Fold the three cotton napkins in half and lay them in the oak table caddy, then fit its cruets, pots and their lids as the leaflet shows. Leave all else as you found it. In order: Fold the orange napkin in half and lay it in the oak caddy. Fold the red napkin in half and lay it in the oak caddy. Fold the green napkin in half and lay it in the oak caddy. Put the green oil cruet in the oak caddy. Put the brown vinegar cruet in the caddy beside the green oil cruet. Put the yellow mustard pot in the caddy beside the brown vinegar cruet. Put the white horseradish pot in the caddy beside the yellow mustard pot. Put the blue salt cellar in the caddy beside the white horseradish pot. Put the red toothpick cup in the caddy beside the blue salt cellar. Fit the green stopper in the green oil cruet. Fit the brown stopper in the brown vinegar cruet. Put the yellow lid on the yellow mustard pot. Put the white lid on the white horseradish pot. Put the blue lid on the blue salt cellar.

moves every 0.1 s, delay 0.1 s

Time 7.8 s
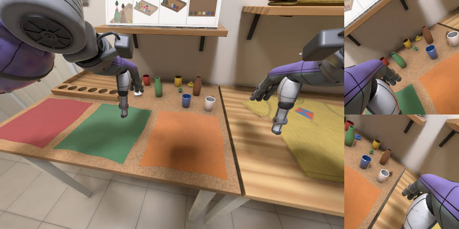C542 R553549310500600500514500599096t515488623i521606624m504606625r487607622e613525253 L469552324500600500486500401096t515512623i521394624m504394625r487393622e395528288 E508542

R497506502t500505501m500499500 L503506501t500496501r500502500
R496509503t500502501m500498500 L504508501t500498501r500502500
R494513503t500504501i500498501m500499500r500496500 L506511501t500496501i500503501m500502500r500503500
R492515504t500510502i500494502m500497500r500494500 L507514501t500489502i500507502m500504500r500506500
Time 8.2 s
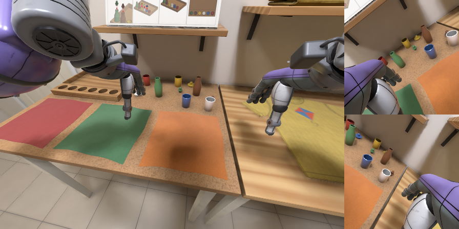C542 R551552310500600500514500599096t515491624i521604625m504605625r488605622e613526254 L470554325500600500487500401096t515509624i521396625m504396625r488396622e395529288 E508542

R491516505t500504500i500497500r500499500 L507515501t500496500i500505500m500505500r500504500
R491517505t500504500i500498500m500495500r500495500 L507515501t500497500m500505500r500505500
R491517504m500495500r500495500 L507515501t500500499i500501499m500505500r500504500
R492516504t500503500i500499499m500495500r500495500 L507515501t500497500i500504500m500505500r500505500
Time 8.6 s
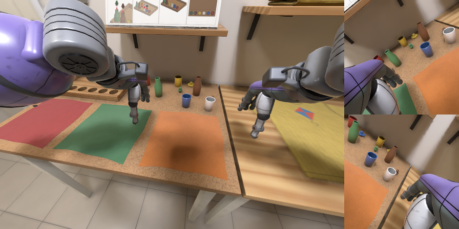C542 R553555308500600500513500599086t515498625i521596627m504601625r488599622e617525253 L479557320500600500487500401086t515503625i521402625m504401625r488402622e403528284 E508542

R492517505t500504500i500497498m500495500r500495500 L508516501t500496500i500505500m500505500r500505500
R492517505m500495500r500495500 L508516501500501500500t500496500i500505500m500505500r500505500
R492516504500501500500t500503500i500508498m500495500r500495500 L507515501t500496500i500504500m500505500r500505500
R491516504t500503499i500512498m500495500r500495500 L507515501t500497500i500505500m500505500r500505500
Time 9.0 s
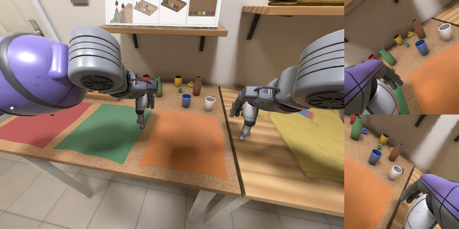C542 R550562310500600500513500599077t515502625i521592626m504594625r488592622e615529256 L482563320500600500486500401075t516498625i521408625m504407625r488408622e405531286 E508542

R491516505t500503500m500495500r500495500 L507515501t499497500i500505500m500505500r500505500
R492517505t500504500m500495500r500495500 L508515502t500497500i500504500m500505500r500505500
R492517504t500505500m500495500r500495500 L508515502t500497500i500505500m500505500r500504500e504504503
R491517504m500495500r500495500 L507515501t500494500i500505500m500505500r500505500
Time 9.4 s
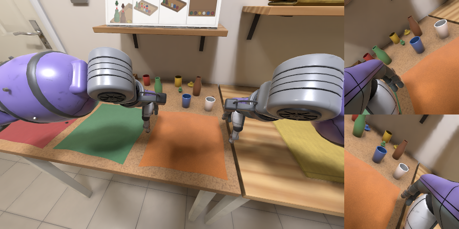C542 R546569311500600500514500599073t515506625i521600626m504588625r488586622e613532259 L485570321500600500486500401066t515495625i521413625m504414625r488414622e407535288 E508542

R491516504t500504500m500495500r500495500 L507515501t500497500i500505500m500505500r500505500
R492516505t500504500m500495500r500495500 L507515501t500495500i500505500m500505500r500505500
R493514504t500504500m500495500 L506513501i500504500m500504500
R495511503t500504500m500495500r500497500 L505510501t500496500i500503500m500503500r500502500
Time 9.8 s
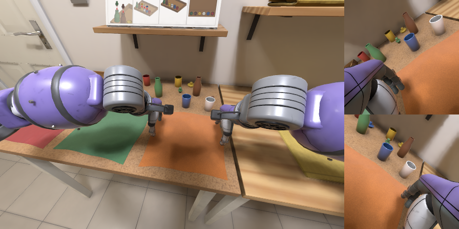C542 R537580318500600500514500599065t515511624i521599626m504582625r488580622e604540267 L483580327500600500486500401055t515490625i521420625m504420625r488420622e404542294 E508542

R496507502t500504500 L503507500t500496500i500502500
R498504501t500499500m500499500r500503500 L502504500t500496500
R499502500t500508499i500498500m500498499r500507500 Lt500495500i500504500m500502500
Rt500501500i500503499m500499500r500499500 Lt500491498i500506499m500504499
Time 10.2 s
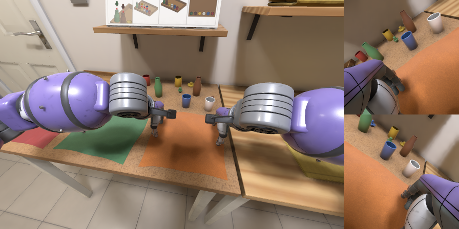C542 R535583319500600500514500599060t515514624i521599626m504578625r488580622e603542268 L484583327500600500486500401048t515485625i521422625m504422625r488421622e405544295 E508542

Rt500502500i500498499r500497500 Lt500499500i500499500m499500500
Ri501496498 Li500497500m500499500
hold
Lt500502500
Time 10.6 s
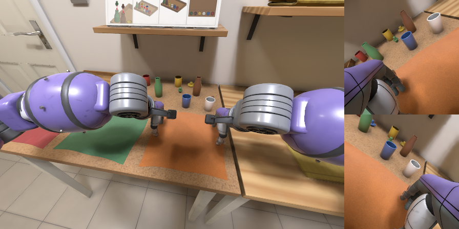C542 R535583319500600500514500599054t515516624i521592627m504577625r488579622e603542268 L484583327500600500486500401045t515483624i521423625m504423625r488421622e405544295 E508542

Ri500495499
Ri500489500
Ri500487500
Rt500510499i500496500m500497499
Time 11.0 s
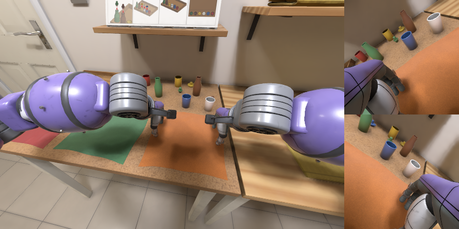C542 R535583319500600500514500599050t515516624i521584625m504577625r488579622e603542268 L484583327500600500486500401046t515484624i521422625m504423625r488421622e405544295 E508542

Rt500499500i500499500m500501500
R500501500t500499500i500499500m500501500 L500501500t500501500i500499500m500499500
R500503500 L500503500
R500505500t500498500 L500505500
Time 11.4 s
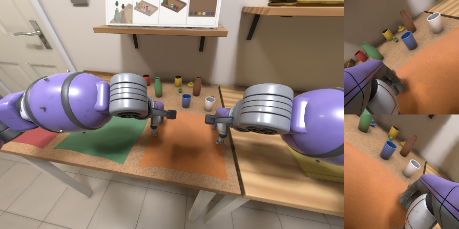C542 R535583319500600500514500599046t515518624i521580625m504578625r488579622e603542268 L484583327500600500486500401047t515484624i521422625m504422625r488421622e405544295 E508542

R500506500t500497500m500502500r500501500 L500506500t500502500i500499500m500499500r500499500
R500507500 L500507500t500501500
R500507500t500497500i500501500m500502500r500502500 L500507500t500502500i500499500m500498500r500498500
R500506500 L500506500t500501500i500499500
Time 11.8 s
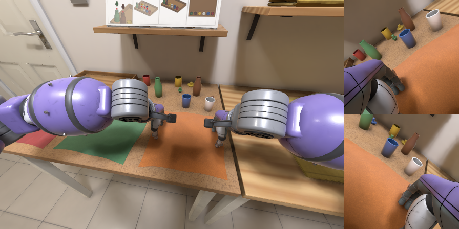C542 R535586319500600500514500599049t515515624i521579625m504579625r488579622e603544268 L484586327500600500486500401049t515486624i521421625m504421625r488420622e405545295 E508542

R500504500 L500504500
R500503500 L500503500
hold
hold
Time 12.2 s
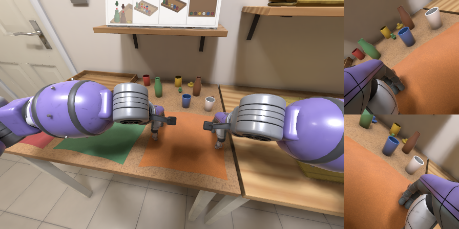C542 R535588319500600500514500599051t515514624i521580625m504580625r488581622e603545267 L484588327500600500486500401051t515486624i521420625m504420625r488419622e405546294 E508542

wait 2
R500501500 L500501500
R500502500 L500502500
R500503500 L500503500
R500503500 L500503500
hold
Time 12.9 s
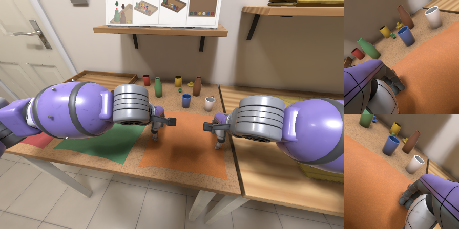C542 R535589319500600500514500599051t515514624i521580625m504580625r488581622e603545267 L484589327500600500486500401051t515486624i521420625m504420625r488419622e405547294 E508542

R500501500
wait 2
Rt500503500i500499500r500496500 Lt500497500i500501500r500505500
Rt500507500i500496500m500499500r500494500 Lt501493500i500504500m500502500r500506500
Rt500510499i500495500m500498500 Lt501489499i500506500m500503500
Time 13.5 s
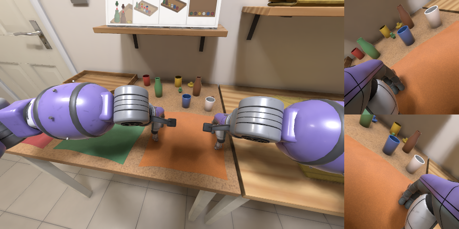C542 R535589319500600500514500599051t515514624i521580625m504580625r488579622e603545267 L484589327500600500486500401050t515485624i521421625m504420625r488421622e405547294 E508542

Ri500495500m500497500 Lr500503500
Rt501511498i500494499m500495499r500497500 Lt500491498i500506499m500505499r500503500
Rt501506500m500496500r500496500 L500501500t499506500i500499500m500502500r500498500
Rt500505500i500495499m500496500r500496500 Lt499504501i501500500m500499500r499500500
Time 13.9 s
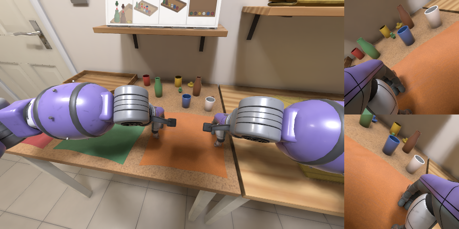C542 R535589319500600500514500599035t516526623i521574625m504576624r488574622e603545267 L484589327500600500486500401034t516474623i521427625m504424624r488426622e405547294 E508542

Rt499492502i500502501m500499501r500502500 Lt499506502i500498501m500501501r500499500
Rt499495501i500502501m500501501r500501500 Lt500501501i500499501m500499501r500503500
Rt499494501i500501501m500498501r500502500 Lt501494499i500503500m500502500r500505500
Rt500495500m500497500 Lt501487497i500508498m500504499r500505500
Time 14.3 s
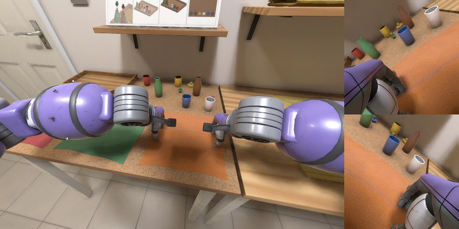C542 R535589319500600500514500599036t515524624i521574625m504575625r488573622e603545267 L484589327500600500486500401039t515480625i521426626m504424625r488426622e405547294 E508542

Lr500504500
Rt500501500i500499500m500499500r500497500 Lt501489498i500507499m500504500
Rt500507499i500497499r500495500 Lt500494499i500504500m500504500r500502500
Rt501512498i500494499m500498499r500495500 Lt499510503i500495502m500502501r500497500
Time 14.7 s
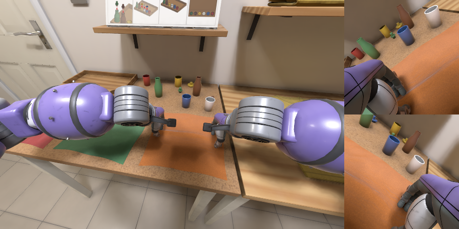C542 R535589319500600500514500599037t515521624i521573626m504574625r488572622e603545267 L484589327500600500486500401020t516466622i521434624m504428625r488431622e405547294 E508542

Rt501515497i499492498m500496499 Lr500497500
Rt501516496i499491498m500494499 Lt499507502i500498501m500499501r500501500
Rr500498500 Lt500503500i500498500m500502500r500501500
Rt499490503i501503502m500498501r499500500 Lt500499500i500501500m499500500r500504500
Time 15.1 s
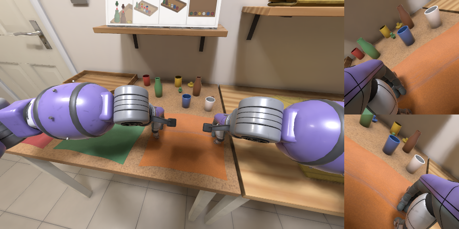C542 R535589319500600500514500599013t516538621i520563623m504570624r488568622e603545267 L484589327500600500486500401029t515474624i521432625m504429625r488430622e405547294 E508542

Rt499490504i501505502m500501501r500497500 Lt500494499i500503500m500501500r500505500
Rt499487504m500499501r500501500 Lt501490498i500505499m500502499
Ri500503501 Lt501488497i500506498m500503499
Rt500499500i500501500m500501500r500499500 Lt501486496i500508498m500505499
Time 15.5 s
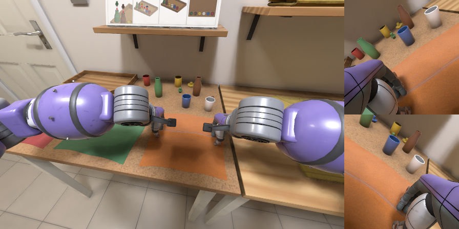C542 R535589319500600500514500599023t515530624i521566625m504568625r488567622e603545267 L484589327500600500486500401020t516468623i521435625m504431625r488435622e405547294 E508542

Rt500505499i500498500m499500500r500495500 Lt501491497r500501500
Rt501509498i500495499m500499499 Lt499510503i500497502m500502501r500498500
Rt501510498m500498500
Rt501512496i499492498m500496499 Lt499511503m500499501r500501500
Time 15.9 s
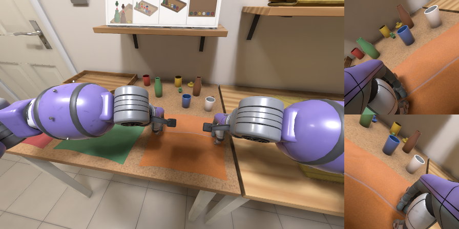C542 R535589319500600500514500599016t516535623i521565625m504568625r488563622e603545267 L484589327500600500486500401012t516464622i521439624m504435624r488435622e405547294 E508542

Rt501511496i499493498m500496499 Lt500498500i500501500m500499500r500505500
Rt499491503i500502501m500497501r500502500 Lt500500501i500499500m500502500r500501500
Rt499492503i500503501m500501501r500498500 Lt500498500i500501500m500501500r500504500
Rt500498501i501500500m500500501 Lt500495499i500503500m500502500
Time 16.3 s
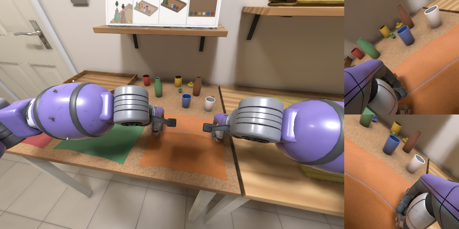C542 R535589319500600500514500599008t516539622i520561624m504564624r488563622e603545267 L484589327500600500486500401016t515468624i521438625m504435625r488437622e405547294 E508542

Rt499494501i500502501r500501500 Lt500494498i500504499r500504500
Rt500497501m500501501r500499500 Lt501490497i500506498m500503499
Rt500500501i500501500m500499500r500498500 Lt501493498r500502500
Rt500500501i500500501r500498500 Lt499505502i500498501m500501501r500499500
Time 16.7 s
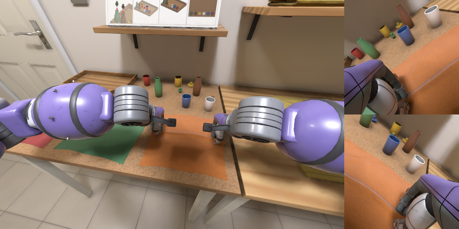C542 R535589319500600500514500599015t515534624i521562625m504564625r488562622e603545267 L484589327500600500486500401006t516461622i521442624m504437624r488441622e405547294 E508542

Rt500501500i500499500r500497500 Lt499506502m500499501r500501500
Rt501509497i500494499m500497499 Lt500498499i500501500m500501500
Rt502517494i500490497m500495499r500497500 Lt502486495i500508498m500504499r500502500
Rt502520492i500488496m500494498 Lt502480492i499511496m500506498
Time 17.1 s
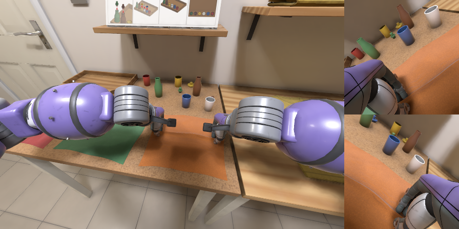C542 R535589319500600500514500599007t516539623i521559625m504562624r488559622e603545267 L484589327500600500486500401006t516462623i521442624m504438625r488442622e405547294 E508542

Rm500495499
Rt501512495i499492497r500499500 Lt501487495r500501500
Rt501510496r500499500 Lt502489496i500508497
Rt502513494i499490496m500498499r500498500 Lt502485493i500511496m500503499r500502500
hold
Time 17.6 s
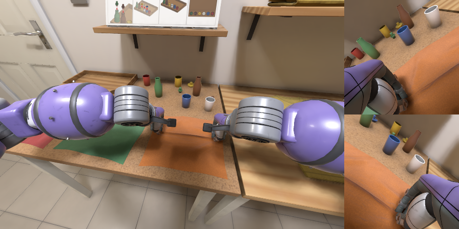C542 R535589319500600500514500599000t516545621i521557624m504556623r488556622e603545267 L484589327500600500486500401000t516456621i521443624m504443623r488444622e405547294 E508542

Rt503519491i499486494m500496498 Lt503480490i499515494m500504498
Rt503520490i499485494m500496499 Lt503479490i499516494m500504499
Rt503520490i499484494r500499500 Lt503478489
Rt503520490m501496499 Lm501504499r500501500
Rt503521489i499483493m501495498r500498500 Lt503477488i500518493m501505498r500502500
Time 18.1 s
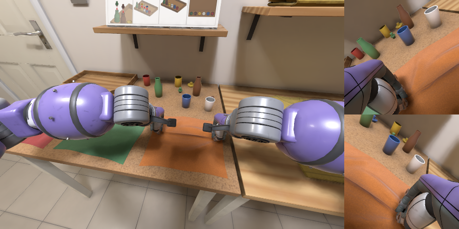C542 R535589319500600500514500599000t515546621i521557625m504555623r488555622e603545267 L484589327500600500486500401000t515455621i520443625m504445623r488445622e405547294 E508542

hold
Ri500483493
Lr500501500
Lm500506498
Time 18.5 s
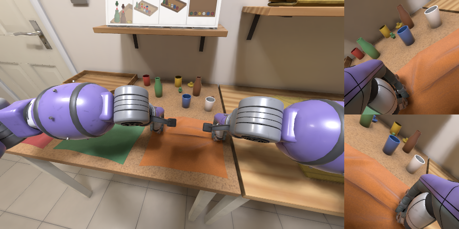C542 R535589319500600500514500599000t516547621i522557625m504555623r488553622e603545267 L484589327500600500486500401000t516454621i523444625m505445623r488447622e405547294 E508542

Ri497483493
Rt502521489m500495498
Lt503478489
Rr500499500 Li497517493
